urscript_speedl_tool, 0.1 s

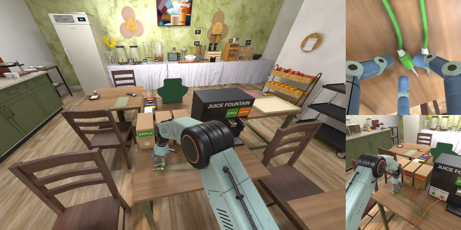R -74 660 450, -7 100 -6, -68 -9 -72, 34, tips 0 -25 147, 22 12 146, -21 13 147. Base. Camera 1496, 0 56 83, 100 0 0

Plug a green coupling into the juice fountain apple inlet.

speedl(in_tool([0.004, -0.003, 0.053, 0.00, 0.00, 0.00]), a=5)
rq_move(193)
set_thumb([0.000, 0.000, 0.000])
set_index([0.000, 0.000, 0.000])
set_middle([0.000, 0.000, 0.000])
set_base([0.000, 0.000, 0.00])
